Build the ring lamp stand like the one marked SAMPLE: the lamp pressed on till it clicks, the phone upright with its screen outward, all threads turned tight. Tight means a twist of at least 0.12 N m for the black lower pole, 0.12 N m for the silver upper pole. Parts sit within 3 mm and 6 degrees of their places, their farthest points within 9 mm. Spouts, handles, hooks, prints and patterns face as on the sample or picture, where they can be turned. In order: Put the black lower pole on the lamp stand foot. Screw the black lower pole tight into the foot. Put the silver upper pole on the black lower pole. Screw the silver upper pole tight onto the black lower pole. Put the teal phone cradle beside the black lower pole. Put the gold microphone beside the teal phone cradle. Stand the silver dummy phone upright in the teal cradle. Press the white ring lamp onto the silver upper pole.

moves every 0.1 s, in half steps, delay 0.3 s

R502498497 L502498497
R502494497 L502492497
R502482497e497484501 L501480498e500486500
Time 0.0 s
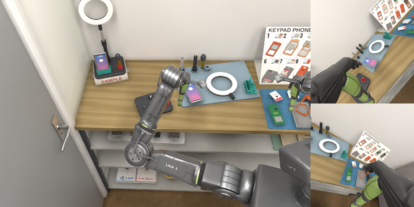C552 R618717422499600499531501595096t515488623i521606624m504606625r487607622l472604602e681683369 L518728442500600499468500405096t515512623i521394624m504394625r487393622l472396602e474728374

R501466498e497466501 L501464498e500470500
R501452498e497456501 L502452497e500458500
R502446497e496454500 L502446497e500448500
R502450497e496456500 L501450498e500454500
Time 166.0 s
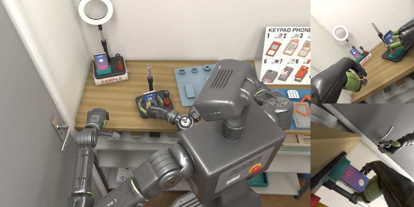C552 R480760460469500595405501469058t516509625i524582625m506582625r490543556l478542551e572730466 L432756429502590543495543410004t515463624i524444625m506444625r490460566l478461560e432735313

hold
Rt501521498i499490499m500490498
Rt500507500i500497500m500496500
Rt500499500i500501500m500501500
Rt500497500i500503500m500503500
Rt500495500i500505500m500505500
Rt501490500i500512500m500512500r500498504l500498504
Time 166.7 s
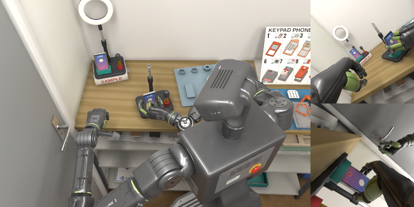C552 R480760460469500595405500469062t514507625i524584625m506583625r490543556l478542551e572730466 L432756429502590543495543410004t515463624i524444625m506444625r490460566l478461560e432735313

Rt501493500i500509500m500510500l500499503
Rm500506500r500498507l501498506
R502496497t500501500l500499502
R505498484t500501500l501498503
R511496472499500502500r500500502l501499503
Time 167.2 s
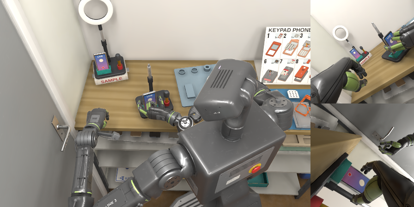C552 R480761460469500595405501469081t515498625i524594625m506594625r490541559l478541553e573730466 L432756429502590543495543410004t515463624i524444625m506444625r490460566l478461560e432735313

R514492464495504504500r500500502e484510492
R515480462491508506500t500505500i500494500m500494500r500499503l500500503
R518456469485514509500t500511500i500488500m500488500
R523432484477518514500t500511500i500488500m500488500
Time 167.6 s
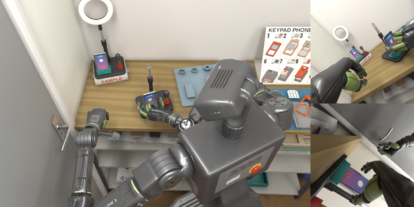C552 R481760456469501595405500469080t515499625i524594625m506594626r490541564l479539558e571732465 L432756429502590543495543410004t515463624i524444625m506444625r490460566l478461560e432735313

R534426506473520516500t500511500i500488500m500488500
R546432528473522516500t500510500i500495500m500495500e523486512
R556448543471522515500t500503500i500495500m500495500e539484518
R559462552471522515500t500502500i500497500m501497500
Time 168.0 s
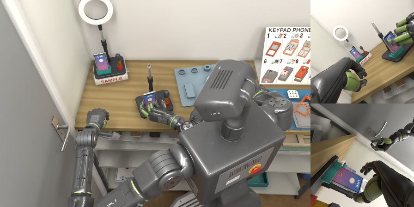C552 R485751451479512597403489480059t515509625i524583625m506583626r490540566l479539560e570733464 L432756429502590543495543410004t515463624i524444625m506444625r490460566l478461560e431735313

R561476556473522516500t500499500i500499500m500499500
R563484557473522516500t500509499i499495500m500495499r500501499l500501499
R563492557471520515500t500503500i500499500m500499500r500501500l500501500e571500508
R563496557471520515500t500509499i499495499m500495499r500500499l500500499e574496507
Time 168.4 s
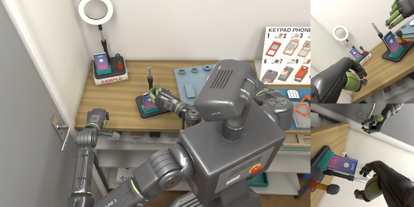C552 R497742460492531595403476500047t515515625i524577625m506577626r490540566l479539560e582731468 L432756429502590543495543410004t515463624i524444625m506444625r490460566l478461560e431735313

R563502557471520515500t500498500i500502500m500501500r500500501l501500500e574494503
R563506557470520514500
R563508557470520514500
R563512557471522515500i500501500
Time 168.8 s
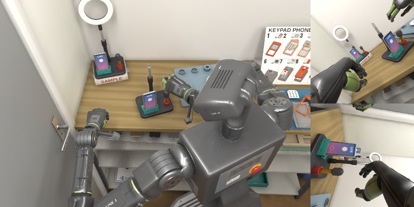C552 R511741473501551586408467520037t515521624i523573625m506573625r490540566l478539559e598731469 L432756429502590543495543410004t515463624i524444625m506444625r490460566l478461560e431735313

R561516556471522515500m500501500
R561518553471520512500
R561518553471520512500
R561520553470520514500e564482482
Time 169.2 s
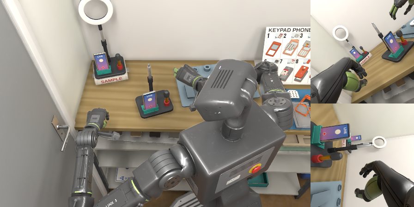C552 R524744485507569572416465542042t515518624i524576625m506575625r490540566l479539559e614730467 L432756429502590543495543410004t515463624i524444625m506444625r490460566l478461560e431735313

R562524552470520514500
R562526552471520512500
R560528551471520512500
R558528550471520512500
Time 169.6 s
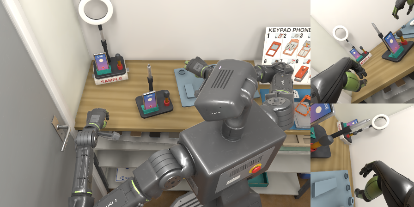C552 R536750496509584553427469561043t515518624i523576625m506576625r490541566l479539559e628727463 L432756429502590543495543410004t515463624i524444625m506444625r490460566l478461560e432735313

R558530547471520512500
R556534546471520512500
R557538544471520512500
R554540542472520510500
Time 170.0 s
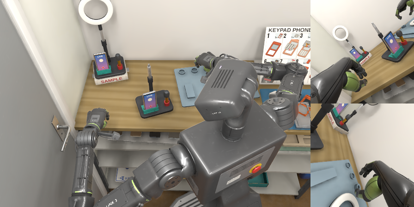C552 R549757506507595532440479577043t515518624i523576625m506576625r490541566l479539559e637725459 L432756429502590543495543410004t515463624i524444625m506444625r490460566l478461560e432735313

R545540534475518510500
R533536523478514508500
R520526513485510505500
R508516505493506503500
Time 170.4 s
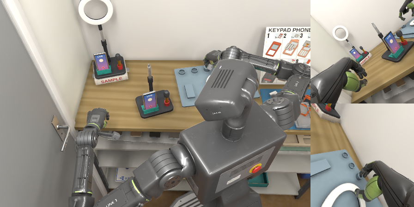C552 R560765515502600510454492588043t515518624i523576625m506576625r490541566l479539559e641724456 L432756429502590543495543410004t515463624i524444625m506444625r490460566l478461560e432735313

R503508499497504501500
hold
hold
hold
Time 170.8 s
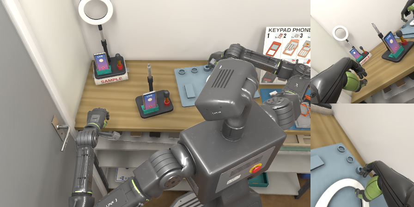C552 R563771517499600500460499591043t515518624i523576625m506576625r490541566l479539559e641725456 L432756429502590543495543410004t515463624i524444625m506444625r490460566l478461560e432735313

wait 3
R498498499
hold
R501498498
hold
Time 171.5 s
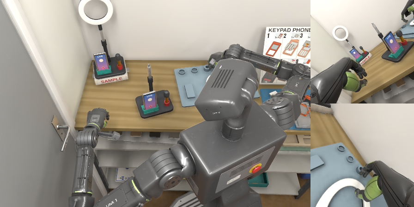C552 R563771517499600500460500592043t515518624i523576625m506576625r490541566l479539559e640725456 L432756429502590543495543410004t515463624i524444625m506444625r490460566l478461560e432735313

Rt500501500
R503506499t500507499i500497499m500497499r500500499
R506518499t500501500i500499500m501500500e504498498
R506530499499500502500t500509499i500495500m500496500r500500498l500500499
R504534500t500502501i500497501r499500500l500500501
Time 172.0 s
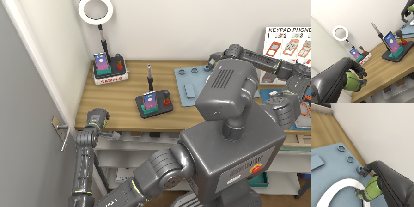C552 R563772517499600500460500592041t515519624i523575625m506575625r490541566l479539559e640726456 L432756429502590543495543410004t515463624i524444625m506444625r490460566l478461560e432735313

R501528498i500496500m500496500r500500501l500500501
R501516498t500502500r500500501l500500501
R501506498t501515496i499492498m500493498r500500498l500500498
Rt500504499i500498500m500499500r500500499l500500499
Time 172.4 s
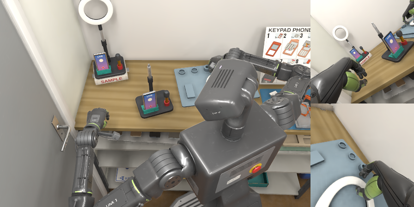C552 R564778517498600499460500592032t515524624i523571626m506572625r490540566l479539560e640727455 L432756429502590543495543410004t515463624i524444625m506444625r490460566l478461560e432735313

Rt500497501i500500501m500500501r500499500l500499500
R501498498t500499500i501500500m500500501r500500501l500500501
Rt501515496i499492498m499492498r500500499l500500499
Rt503531488i498484495m499485494r500500497l501500497
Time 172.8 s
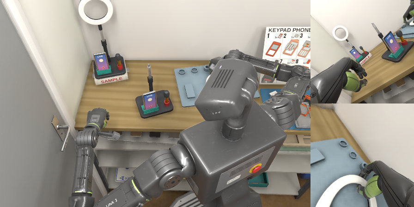C552 R564779517498600499460500592024t515529623i523568625m506569625r490540565l479539559e640727455 L432756429502590543495543410004t515463624i524444625m506444625r490460566l478461560e432735313

Rt500497501i500501500m500500501r500500501l500500501
Rt501508498i500495499m500494498r500501500l501500500
Rt503521492i499489497m500488496r500501498l500501499
Rt504531486i498484495m499483493r500500497
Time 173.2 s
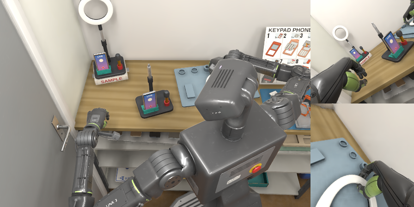C552 R564780517498600499460500592020t515532623i523566625m506567625r490540565l479539558e640727455 L432756429502590543495543410004t515463624i524444625m506444625r490460566l478461560e432735313

Rm499485493r500500497l501500497
Rt504531486i498484495m499483493r500500497l501500498
Rl500501498
Ri498483494r500500497l500500498
R501496498l500500498
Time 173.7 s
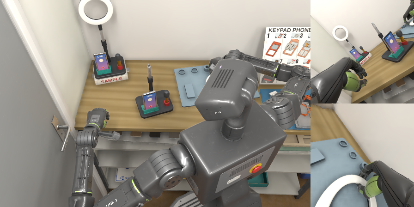C552 R564780517498600499460500592017t515533623i523565625m505566625r490540562l479540556e640727455 L432756429502590543495543410004t515463624i524444625m506444625r490460566l478461560e432735313

R501484498r500501497l500501498
R501470498
R501464498
R501470498m501485493r499501499l500501498
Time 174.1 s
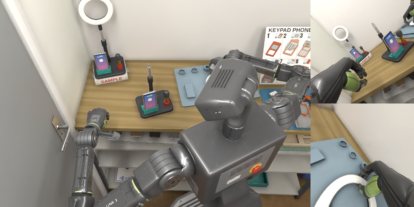C552 R564779517498600499460500592017t515533623i524564625m505565625r490540559l479540553e641727455 L432756429502590543495543410004t515463624i524444625m506444625r490460566l478461560e432735313

R501480498
R501488498
Rr500501499
hold
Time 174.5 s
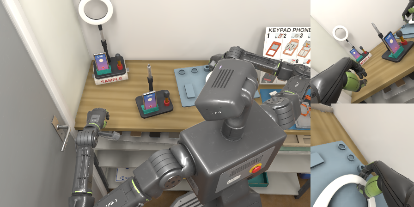C552 R564773517498600500460500592017t516532623i524564625m506565625r490542557l478542551e641725455 L432756429502590543495543410004t515463624i524444625m506444625r490460566l478461560e432735313

hold
R496484495504500500500 L501488498
R488466492511500502500 L501476498
R470442483521500504500 L501460498
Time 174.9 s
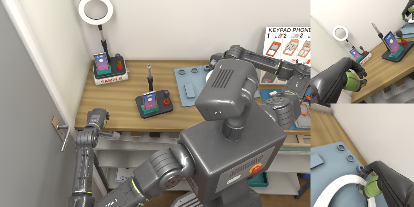C552 R564772517498600499460500592017t516532623i524564625m507565625r490543556l478542551e641725456 L432756429502590543495543410004t515463624i524444625m506444625r490460566l478461560e432735313

R451424473532500506500 L501448498
R438414467535500508500 L502444497
R430416464537500509500 L502452497
R428418463537500509500e460508524 L501468498
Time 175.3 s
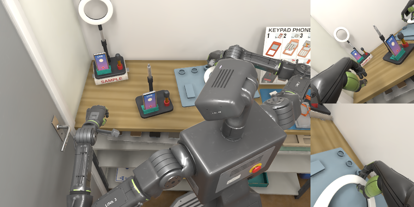C552 R558762515495599515460485591017t516532623i524564624m507565625r490543556l478542551e641724456 L432748429502590543495543410004t515463624i524444625m506444625r490460566l478461560e430731313

R428418463536498511500 L500480500
R431418463534498510500 L501488498
R431420463534500510500 L501494498
R431420463536500511500
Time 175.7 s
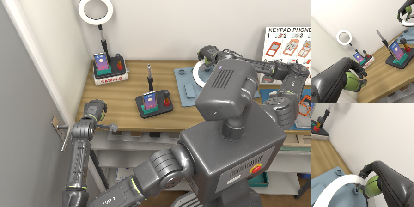C552 R542744508488591541462458583017t516532623i524564624m507565625r490543556l478542551e633726460 L432741429502590543495543410004t515463624i524444625m506444625r490460566l478461560e428727314

R432422461536500511500e425506528
R432422461535500513500e422502526
R434420462535500513500e417496522
R435420465535500513500e417492518
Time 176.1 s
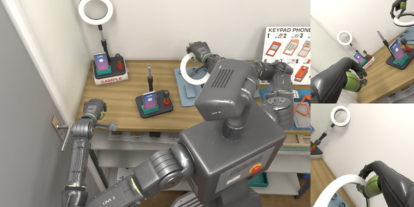C552 R527727501482576563467435569017t516532623i524564624m507565625r490543556l478542551e617729466 L432741429502590543495543410004t515463624i524444625m506444625r490460566l478461560e428727314

R435420465535500513500e418488513
R436420466535500513500e418484509
R436420466535500516500e420480506
R438420467535500516500e421474501
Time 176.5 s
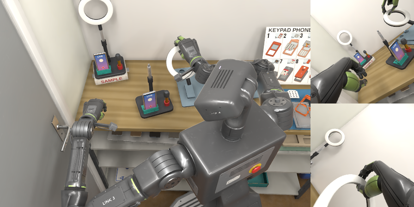C552 R512709494475555580474417549017t516532623i524564624m507565625r490543556l478542551e599727470 L432741429502590543495543410004t515463624i524444625m506444625r490460566l478461560e428727314

R438418467535500516500e426474497
R437418469532500516500e428472494
R437422469532502516500e424466489
R442432472531502515500
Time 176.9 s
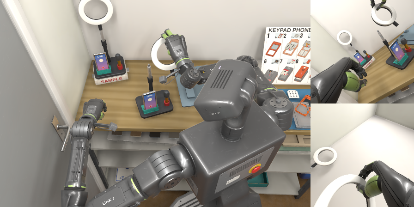C552 R497691488471530591484405526017t516532623i524564624m507565625r490543556l478542551e582722471 L432741429502590543495543410004t515463624i524444625m506444625r490460566l478461560e428727314

R450444477526500512500t503532485i498485495m498486494
R465466484518500509500
R479488489512500508500
R492506495507500504500
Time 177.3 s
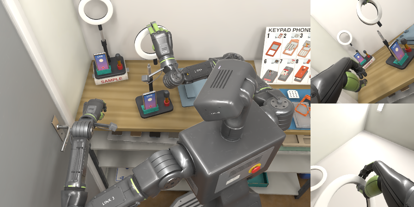C552 R484676482471507595495400505017t516532623i524564625m507565625r490543556l478542551e568716468 L432741429502590543495543410004t515463624i524444625m506444625r490460566l478461560e428727314

R499514497
R504512498
hold
hold
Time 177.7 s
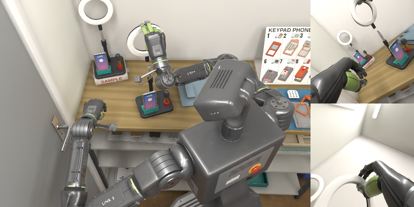C552 R480676481471500596498400500017t516533623i524564625m505565625r490543556l478542551e564717467 L432741429502590543495543410004t515463624i524444625m506444625r490460566l478461560e428727314

R503498499
hold
hold
R506498499502500501500
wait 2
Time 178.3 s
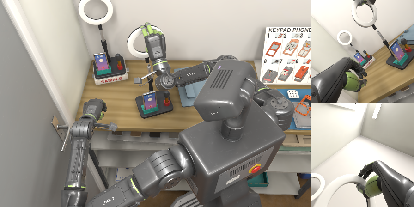C552 R480677481471500596498400500017t516533623i524564625m505565625r490543556l478542551e564717467 L432741429502590543495543410004t515463624i524444625m506444625r490460566l478461560e428727314

L506496499
hold
L504498498
hold
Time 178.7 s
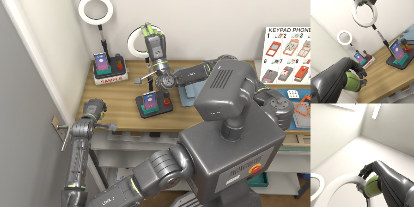C552 R481677481471500596498400499017t516533623i524564625m505565625r490543556l478542551e565717467 L432741429502590543495543410004t515463624i524444625m506444625r490460566l478461560e428727314

Rt502532485i497484494
R503500499498500499500
R503504499499498497500
R504506500499498497500e505494503
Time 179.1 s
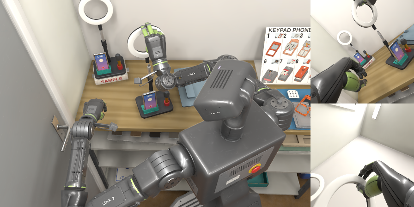C552 R481677481471500596498400499017t516533623i524564625m505565625r490543556l478542551e565717467 L432741429502590543495543410004t515463624i524444625m506444625r490460566l478461560e428727314

R505506503499498497500e505494503
R504502500499498497500
hold
R504498498
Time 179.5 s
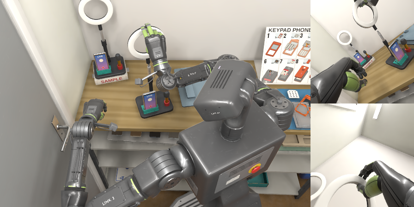C552 R481679481470501595496400500017t515533623i523564625m505565625r490543556l478542551e566717467 L432741429502590543495543410004t515463624i524444625m506444625r490460566l478461560e428727314

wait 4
R507496500
hold
hold
hold
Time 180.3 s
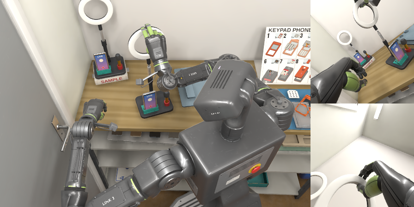C552 R481679481469501595495400500017t515533623i523564625m505565625r490543556l478542551e567717467 L432741429502590543495543410004t515463624i524444625m506444625r490460566l478461560e428727314

R501502498
R502506497
R504510498
R504510498
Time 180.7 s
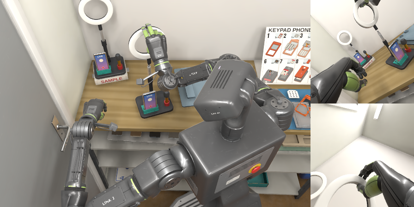C552 R481679481469501595495400500017t515533623i523564625m505565625r490543556l478542551e567717467 L432741429502590543495543410004t515463624i524444625m506444625r490460566l478461560e428727314

R504510498t501532485m501486494
R503508499
R503508499
R504506498
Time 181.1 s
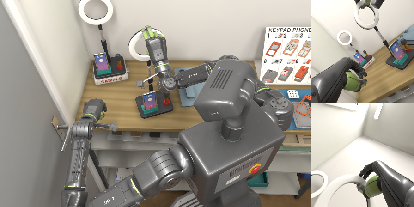C552 R481682481469501595495400500017t515533623i523564625m505565625r490543556l478542551e567719467 L432741429502590543495543410004t515463624i524444625m506444625r490460566l478461560e428727314

hold
hold
R504498500
hold
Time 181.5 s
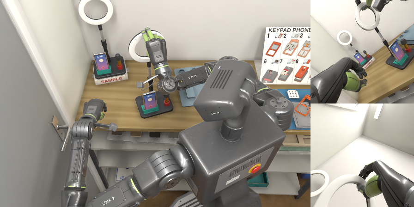C552 R481683481469501595496400500017t515533623i523564625m507565625r490543556l478542551e567720467 L432741429502590543495543410004t515463624i524444625m506444625r490460566l478461560e428727314

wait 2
R504502498t502536481i497481493m499484493
R504508498t502537481m499483493
R504512498
R503518499i498480492m499482492
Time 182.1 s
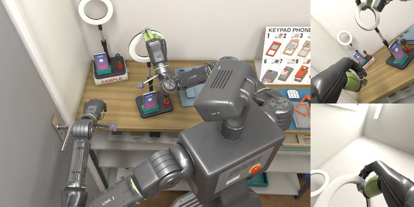C552 R481684481469501595496400500017t515533623i523564625m507565625r490543556l478542551e567720467 L432741429502590543495543410004t515463624i524444625m506444625r490460566l478461560e428727314

R502522501
R502526501t502534482i498477492m499479491
R502530501t502532483i498475491m499477490
R501534503t505531483i498475492e499510497
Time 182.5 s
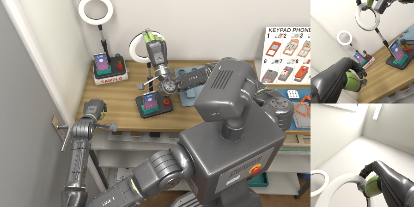C552 R481685481469500595497400499017t515537622i523568625m506569626r490543556l478542551e567722467 L432741429502590543495543410004t515463624i524444625m506444625r490460566l478461560e428727314

R501538503e499510497
R499542502e500516496
R498544503e499518494
R497546505m497470487e500516496
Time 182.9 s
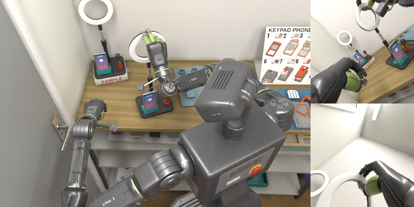C552 R482686481469498595498400497016t517542621i526573627m508573627r490543556l478542551e567722467 L433741429502590543495543410004t515463624i524444625m506444625r490460566l478461560e428727314

Rt503523486i494468490
Rt503516490
hold
hold
